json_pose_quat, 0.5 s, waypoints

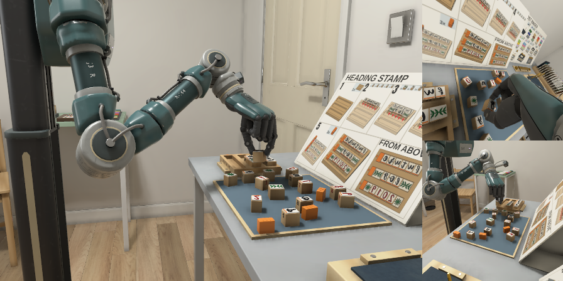R 453 -216 87, 7 -5 -100, 75 -66 8, 11, tips 15 28 124, 15 63 125, 7 45 63, -10 42 56, -22 42 51. Base. Camera 196 -936 263, 19 96 -20, 98 -19 0
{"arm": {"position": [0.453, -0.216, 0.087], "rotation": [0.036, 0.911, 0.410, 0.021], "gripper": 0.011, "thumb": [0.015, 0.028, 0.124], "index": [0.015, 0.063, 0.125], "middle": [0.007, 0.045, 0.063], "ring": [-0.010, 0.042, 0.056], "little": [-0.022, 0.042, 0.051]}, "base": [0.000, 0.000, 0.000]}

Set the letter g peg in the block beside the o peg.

{"arm": {"position": [0.465, -0.081, 0.085], "rotation": [0.050, 0.747, 0.660, 0.058], "gripper": 0.000, "thumb": [0.017, 0.049, 0.117], "index": [0.019, 0.044, 0.119], "ring": [-0.011, 0.042, 0.056], "little": [-0.021, 0.042, 0.051]}}
